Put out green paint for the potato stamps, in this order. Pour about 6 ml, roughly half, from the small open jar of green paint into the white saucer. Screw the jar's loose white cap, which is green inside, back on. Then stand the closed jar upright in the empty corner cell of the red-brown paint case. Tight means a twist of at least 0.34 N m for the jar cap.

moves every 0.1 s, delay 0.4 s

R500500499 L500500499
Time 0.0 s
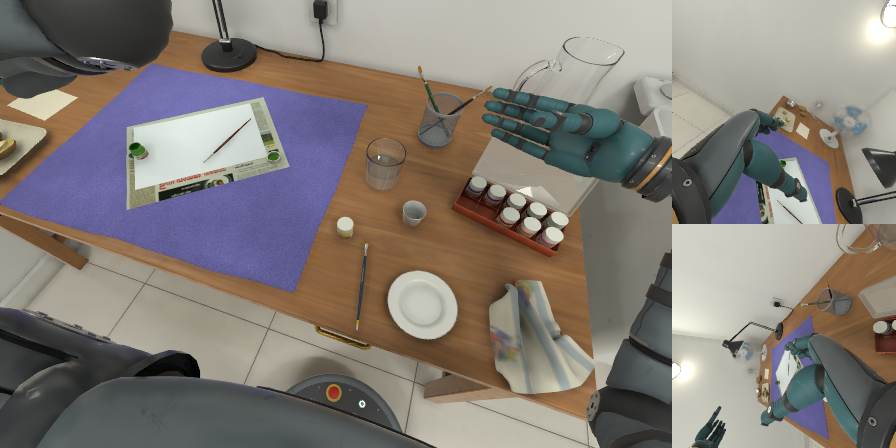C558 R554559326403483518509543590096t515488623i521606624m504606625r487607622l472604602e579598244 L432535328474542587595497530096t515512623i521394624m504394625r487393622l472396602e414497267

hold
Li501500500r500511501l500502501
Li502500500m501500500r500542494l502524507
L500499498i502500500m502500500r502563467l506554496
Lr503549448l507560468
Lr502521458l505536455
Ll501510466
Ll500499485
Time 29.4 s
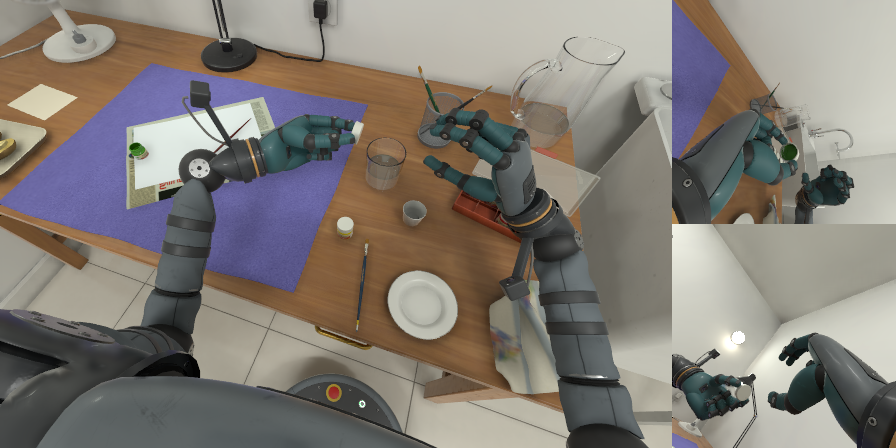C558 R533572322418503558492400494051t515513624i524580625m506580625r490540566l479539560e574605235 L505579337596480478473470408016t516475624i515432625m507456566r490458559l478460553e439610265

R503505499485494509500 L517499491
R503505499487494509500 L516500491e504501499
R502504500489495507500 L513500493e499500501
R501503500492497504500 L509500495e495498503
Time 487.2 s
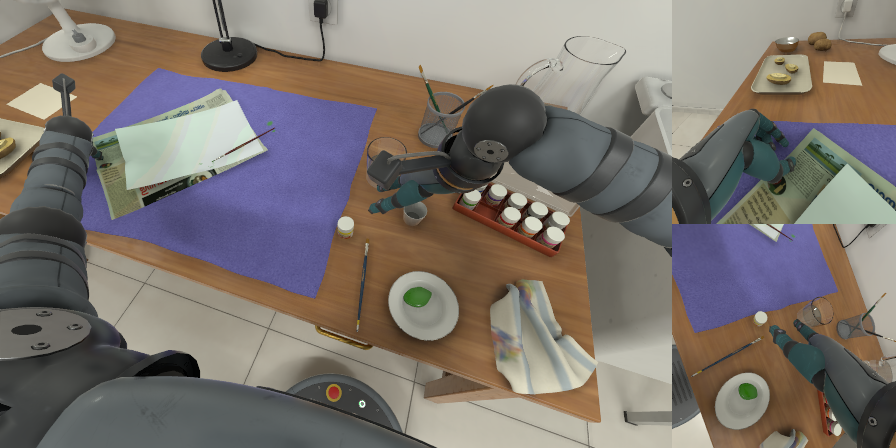C558 R530599307513593467474536590048t569588587i535646593m506655600r477648593l451624582e589555267 L357629373494585552599500512008t516469624i516437625m506456575r490460566l479461559e413578290

L503500497t498510502i499488503m500500502r500500502l500500502
L503500498t498511502i499490502
L503501498t497514502i499488502
L503501498
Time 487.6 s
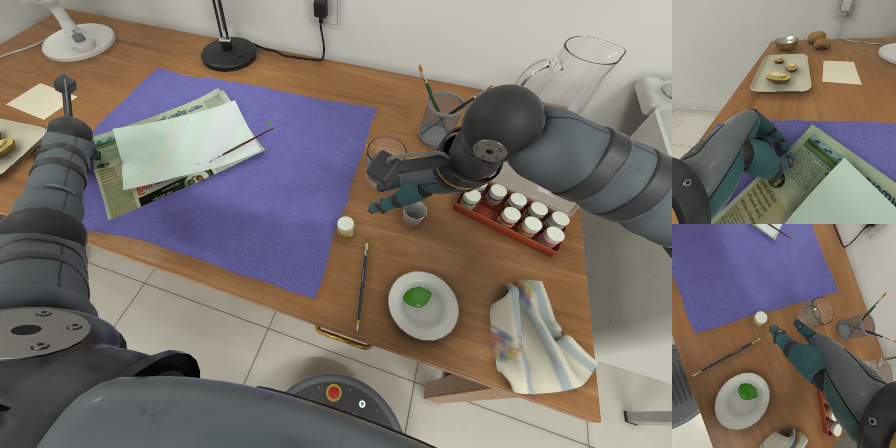C558 R530599307513593467474536590048t569588587i535646593m506655600r477648593l451624582e588555267 L358629373494585552599500512000t517462622i517445623m506456572r490460564l479461557e414578290

L503501498t496514501i498486501
Li498489501
L503502497t496514501i498486501
L503502497t496512501i499487501
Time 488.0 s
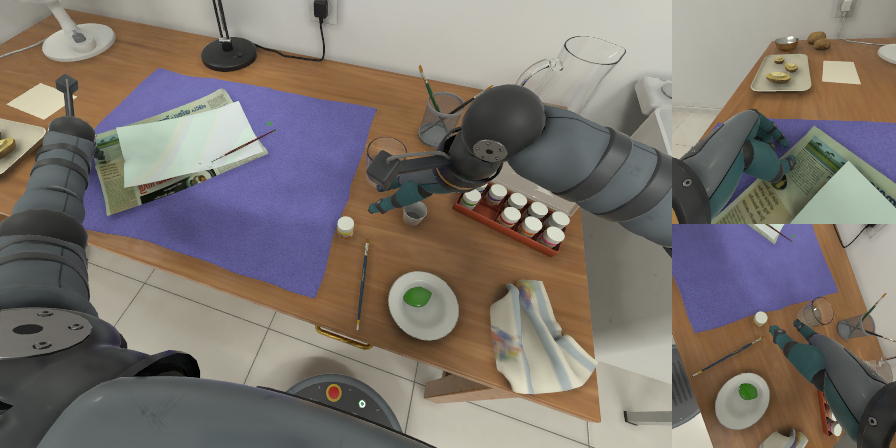C558 R530599307513593467474536590048t569588587i535646593m506655600r477648593l451624582e588555268 L358629374494585552599500512007t517469623i516437625m506456574r490460566l478461559e413578290

L503502497t496513500i499486500
Li499487500
L503502498t496511500i500491500
R501500499 L504502498t496510500i500492500
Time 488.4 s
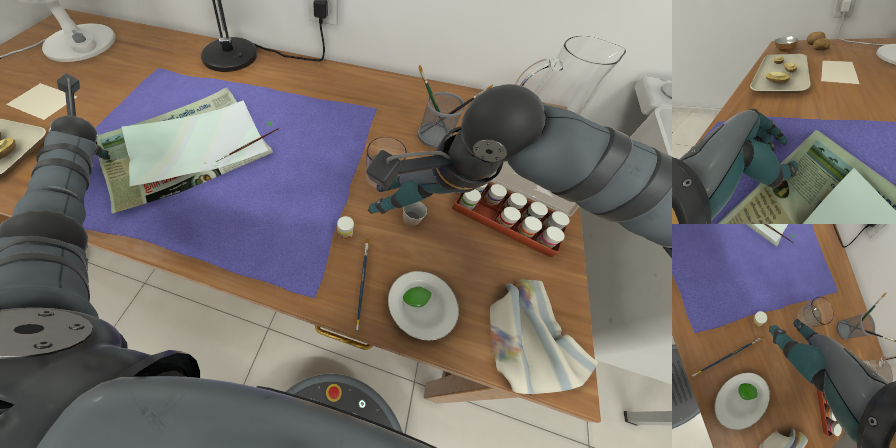C558 R530599307513593467474536590048t569588587i535646593m506655600r477648593l451624582e588555268 L359629374494585552599500512019t516478624i515430625m506456574r490460566l478461559e413579289

L504502498t498503500i500496499
L504503498t500491499i501508499m500500499r500500499l500500499
L504503498t501484498i502516499m500500497r500500497l501500497
L504502498t500483498i501516499r500500498l501500498
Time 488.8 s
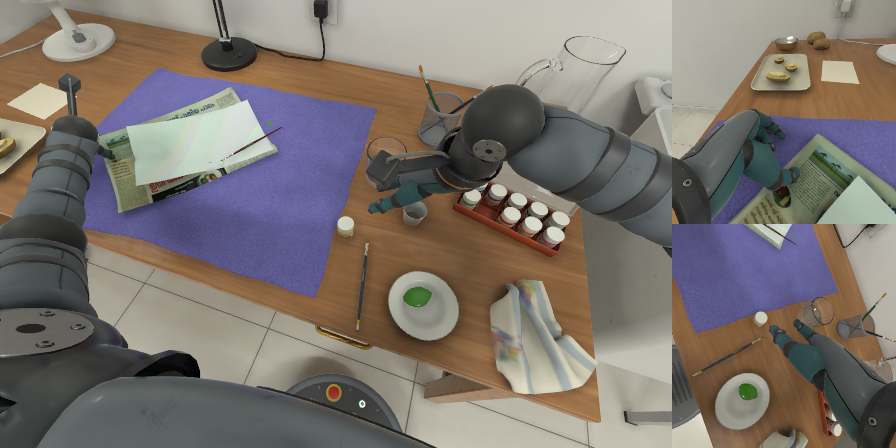C558 R530599307513593467474536590048t569588587i535646593m506655600r477648593l451624582e588555268 L360629374494585552599500513034t515486624i514419625m506456574r490460566l478461559e413579289

Lt499492500i500507500
L502501498t498504501i499496501m500500501r500500501l500500502
L503501498t498515501i499487501m500500502r500500502
Lt498517501i499486501
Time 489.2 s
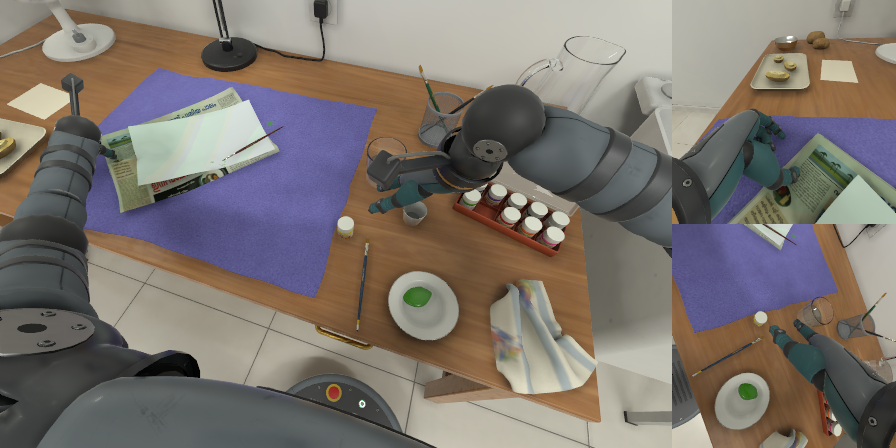C558 R530599307513593467474536590048t569588587i535646593m506655600r477648593l451624582e588555268 L361629374494585552599500512027t516482624i516423625m506456573r490460565l479461558e413580289

L503502498t498516500i500488500m500500502l500500501
Lt498512500i500492500
Lt497509500
Li499495500
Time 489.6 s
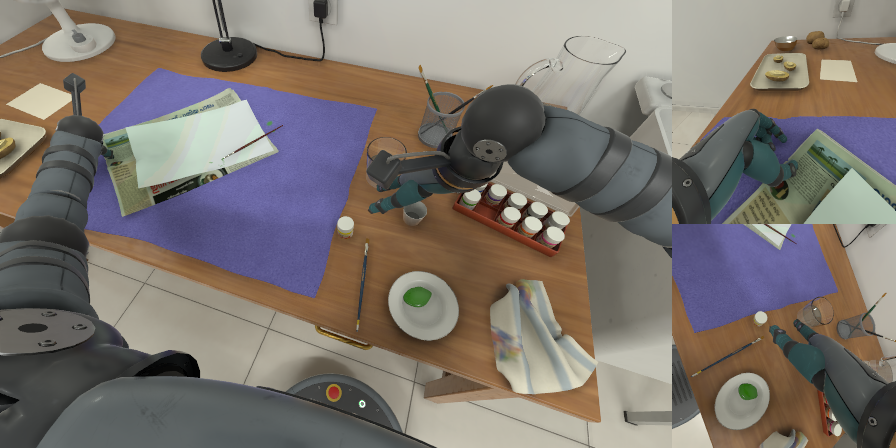C558 R530599307513593467474536590048t569588587i535646593m506655600r477648593l451624582e588555268 L362629374494585552599500512022t517478624i515426625m506456573r490460565l479461559e413580288

hold
hold
Lt498494500i500505500m500500499l500500499
Lt499487499i500511499m500500497r500500497l501500497
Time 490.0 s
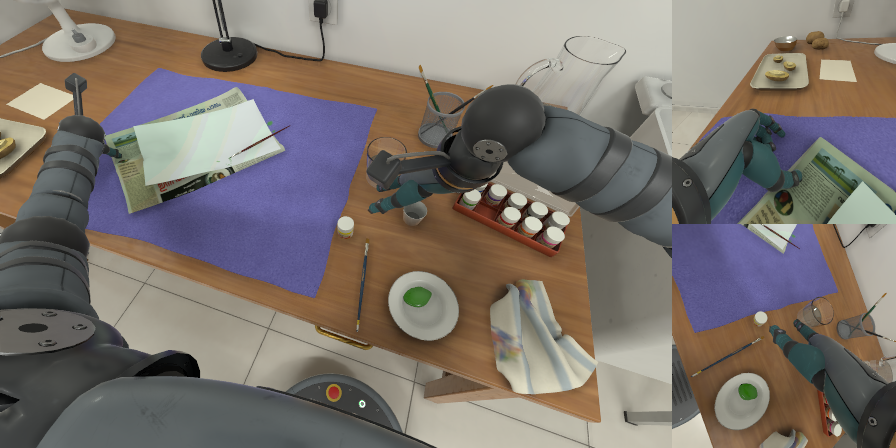C558 R530599307513593467474536590048t569588587i535646593m506655600r477648593l451624582e588555268 L362629374493585552599500512041t517492624i516416626m506456574r490460566l478461559e413580288

Lt500483499i501515499
Li501512499m500500497r500500497l501499497
Lt498491499m500500497r500500497l501499498
Li500503500m500500497l500500498
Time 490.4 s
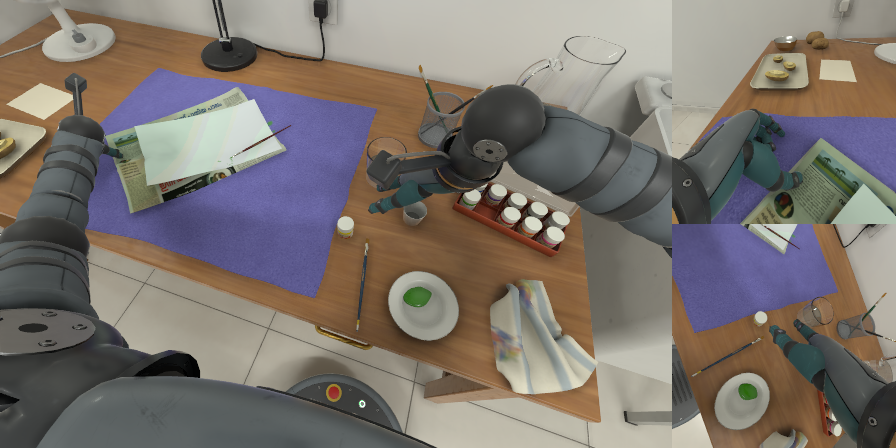C558 R530599307513593467474536590048t569588587i535646593m506655600r477648593l451624582e588555268 L362629374494585552599500512042t516493625i515416626m506456574r490460566l478461559e413580288

Lt498497500i499501500m500500497r500500497l500500498
Lm500500497r500499498l500499498
Li499500500m500500499r500498499l500499500
Lt498499500m500500501r500499501l500500502
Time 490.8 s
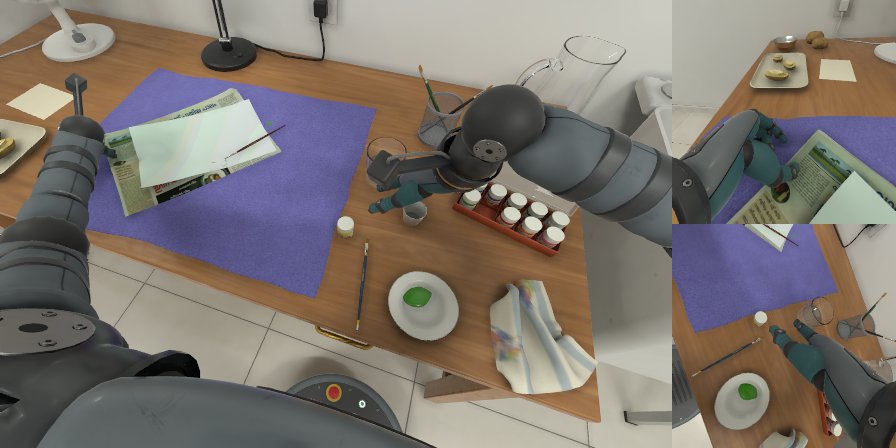C558 R530599307513593467474536590048t569588587i535646593m506655600r477648593l451624582e588555268 L362629374494585552599500512021t518479624i516430625m506456570r490460562l479460555e413580288

Lm500500503r500500502
Li500499500r500500503l500501502
Lm500500502r500500502
L502502497t498503501i500496501m500500502r500500502l500500502
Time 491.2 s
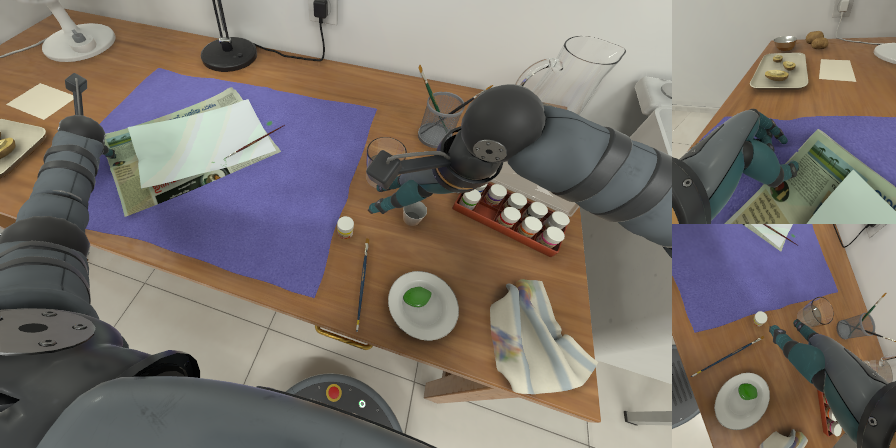C558 R530599307513593467474536590048t569588587i535646593m506655600r477648593l451624582e588555268 L362629374494585552599500512019t517477624i515430625m506456567r490459559l479459553e413580288

Lt498503500m500501503r500500502
L503502498t498509500i500490500m500500504l501501503
L504502498t497504500i499497500r499500502
L504502498t497509500i499492500l500500501
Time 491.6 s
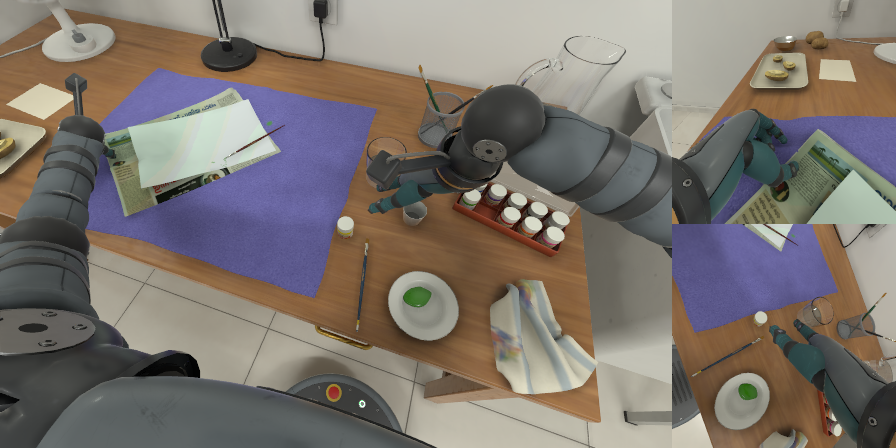C558 R530599307513593467474536590048t569588587i535646593m506655600r477648593l451624582e588555268 L362629374494585552599500512019t517477624i516430625m506456570r490459562l478460556e413580288

L504502498t497507500i499496500l500500501
L504502498t496513500i499490500r500501501
L504502498t496508500i499495500
L504502498t497513500i500490500
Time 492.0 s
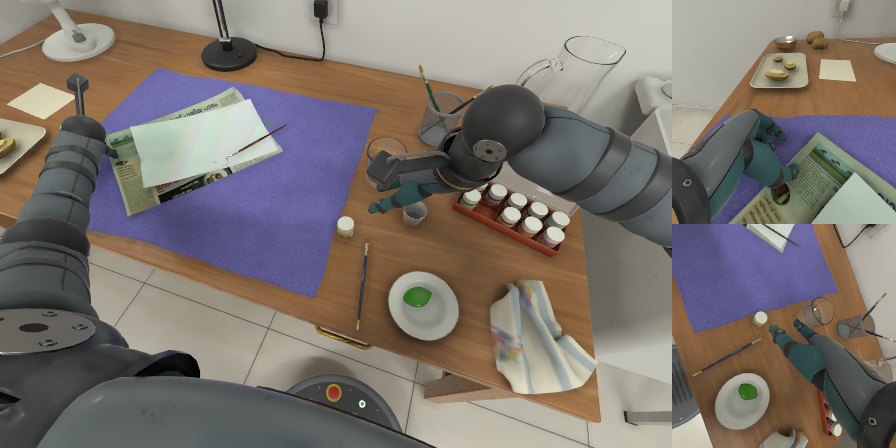C558 R530599307513593467474536590048t569588587i535646593m506655600r477648593l451624582e588555268 L363629374493585552599500512026t517481624i516424625m506456574r490459564l479461559e413580288

L504502498t497510500i500494500
L505502498t496515499i500489499
L505502498i500493499
L504502498t496515498i500489499
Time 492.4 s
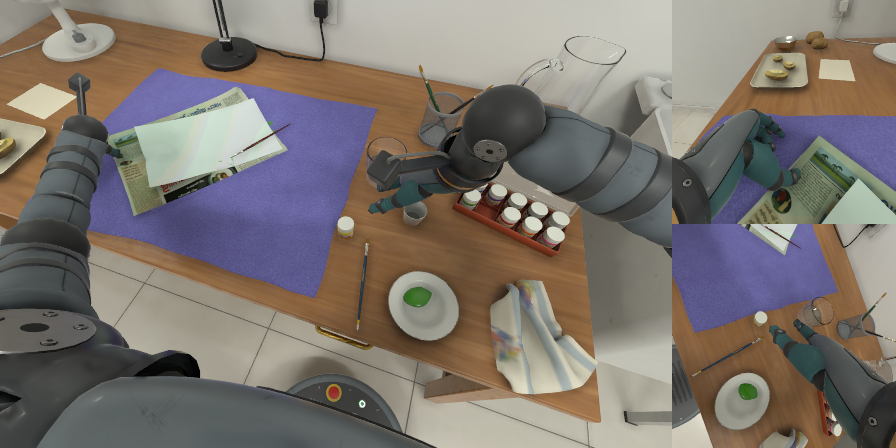C558 R530599307513593467474536590048t569588587i535646593m506655600r477648593l451624582e588555267 L364629374493585552599500512037t516488624i515416625m506456574r490460566l479461560e413581288

L504502499i500492499
L504502499t497514497i500488498
L504501498t498510498i501492499
L504501498t498509497i500493498
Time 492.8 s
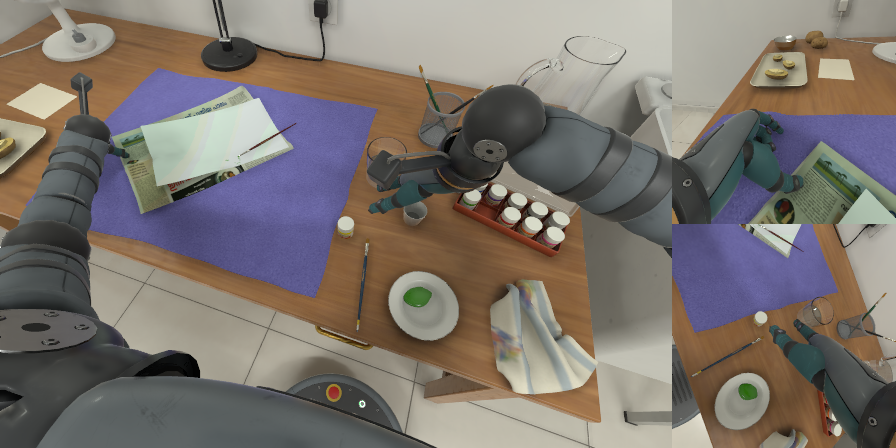C558 R530599307513593467474536590048t569588587i535646593m506655600r477648593l451624582e589555267 L365629374494585552599500512052t515499624i515407625m506456574r490460566l479461560e413581287

L504500498t499504498i500498499
L503500498t500496501
Lt501485504i500507502m500500499r500500499l500500499
L499500499t501478505i500513504m500500497r500500497l501500497
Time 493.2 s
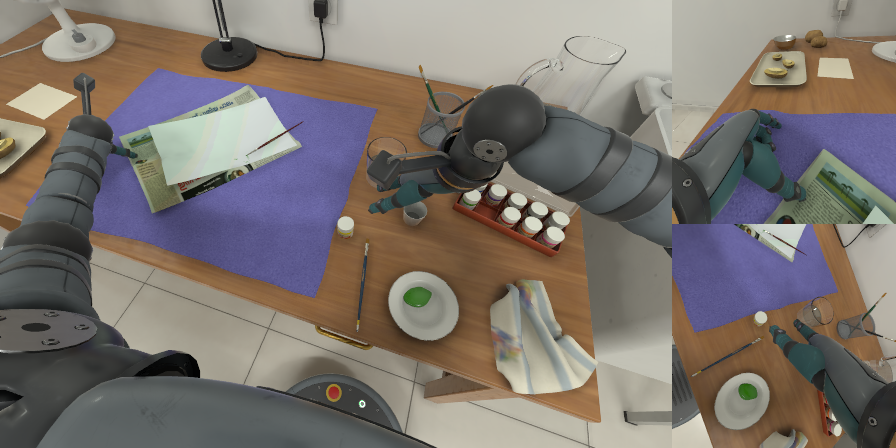C558 R530599307513593467474536590048t569588587i535646593m506655600r477648593l451624582e589555267 L366629374494585552599500512073t514513622i515394623m506456574r490460566l479461560e414582287

L496500499t501478503i500514503
L493502499t500488501i500506501m500500497r500500497l501499497
L490502500t499496500i499501500m500500497r500500497l501500497
L489502500m500500497l500500498
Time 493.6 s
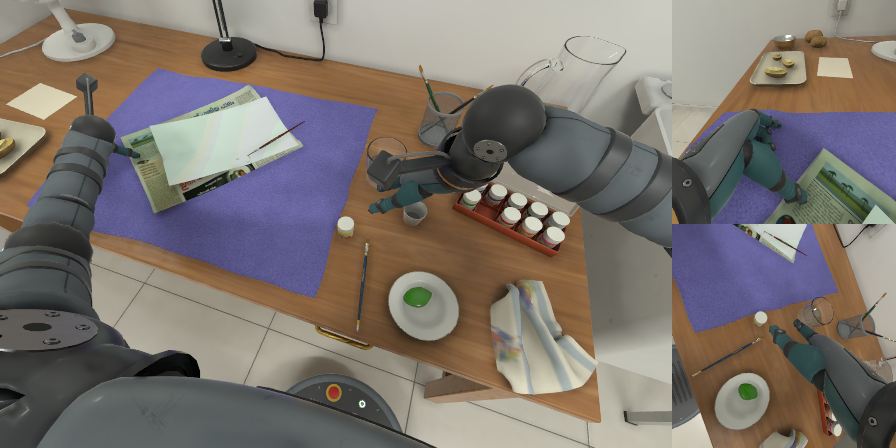C558 R530599307513593467474536590048t569588587i535646593m506655600r477648593l451624582e589555267 L367629374494585552599500512070t515512623i516397625m506456574r490460566l479461560e414582287

L488502500t499500499i499497499m500500497r500499498l500499498
L489502499t499500499i499496499l500499499
L490502499t499500500m500500501r500499500l500499500
L493502498t499507500i499495499m500500506r500502504l501502503
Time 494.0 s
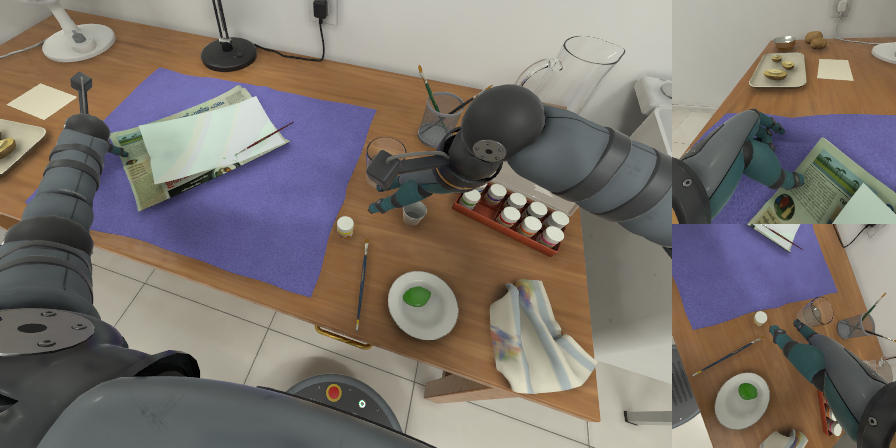C558 R530599307513593467474536590048t569588587i535646593m506655600r477648593l451624582e588555268 L363629375494585552599500512049t517496625i516408627m506456570r490460562l479461556e414580290

L497502498t499510499i499493498
L499502497t498509499i498493498m500500505r500500502l501501503
Lt498507499i499494498r500500502
Lt497505499i498495499r500499502l500500501
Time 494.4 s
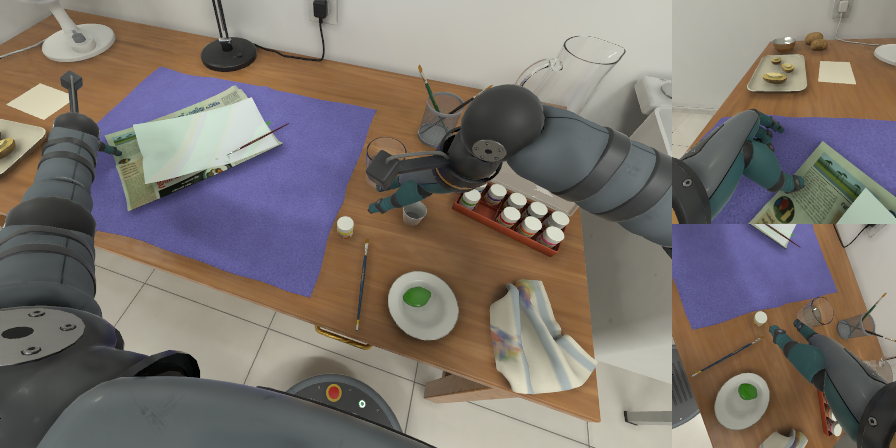C558 R530599307513593467474536590048t569588587i535646593m506655600r477648593l451624582e588555268 L358629376493585552599500512054t516499624i516405627m506456567r490459560l479460554e416576294

L501501497l500500501
Lr500499501
Ll500499501
Lt498501500
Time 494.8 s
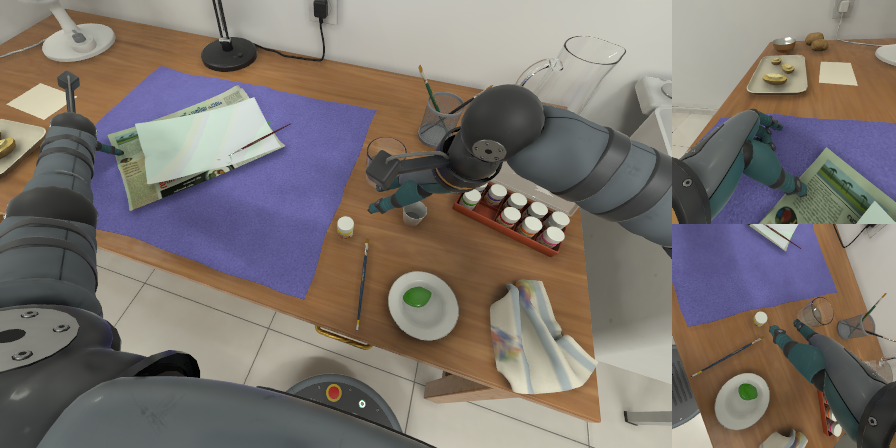C558 R530599307513593467474536590048t569588587i535646593m506655600r477648593l451624582e588555268 L357629376493585552599500512065t516508624i516400625m506456574r490461564l479462558e417575295

L501499497t497500500
L500491497
L501480497i499498499
L510473499499503500500t500499500i501500500
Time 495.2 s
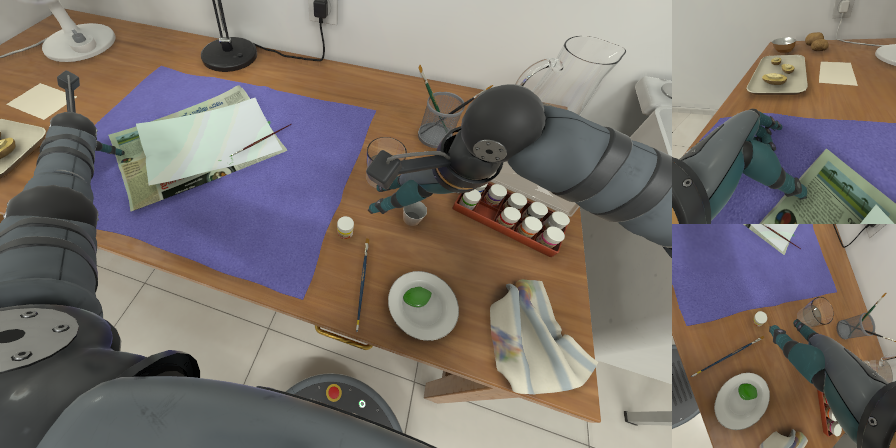C558 R530599307513593467474536590048t569588587i535646593m506655600r477648593l451624582e588555267 L357629376493585552599500512067t516510624i515399625m506456575r490460566l479461559e417575295

L522473501497507501500t502498501i501501501
L535483503494510502500
L545494505493513503500e499505496
L549499507492515503500
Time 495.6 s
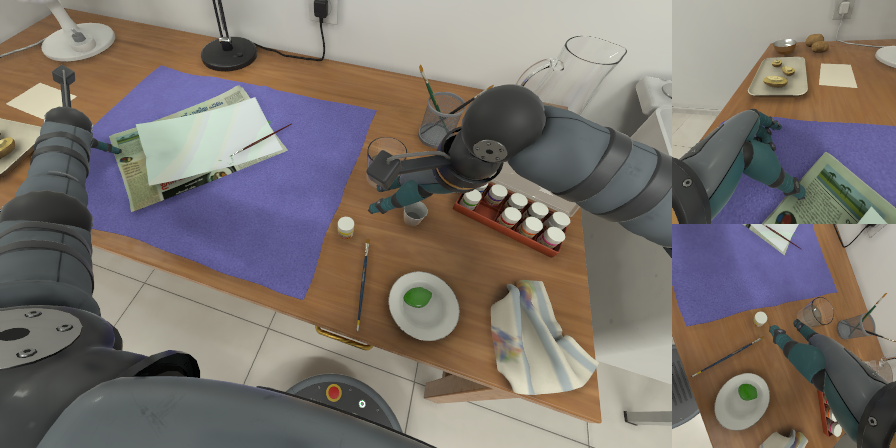C559 R530597311512593466475536590048t569588587i535646593m506655600r477648593l451624582e588553271 L358623382494585552599500511068t513510624i514398625m506456575r490460566l479461560e415573299

L548500506492515503500
L549500506492515503500
L549499506492515502500
L549498507492515502500
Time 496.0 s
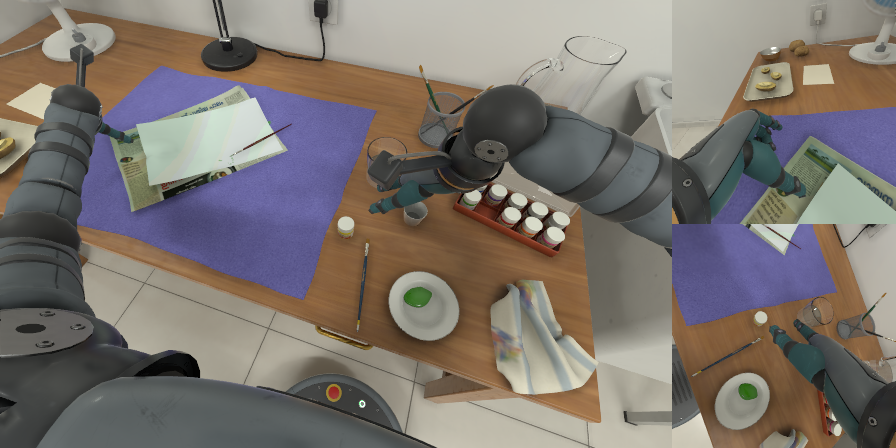C559 R530597311512593466475536590048t569588587i535646593m506655600r477648593l451624582e588553271 L373616384498589545600504496065t515508624i515399625m506456575r490460566l479461560e412576294

L549500507492515503500
L549500507492515503500
L549499507492515503500
L549499507492515503500
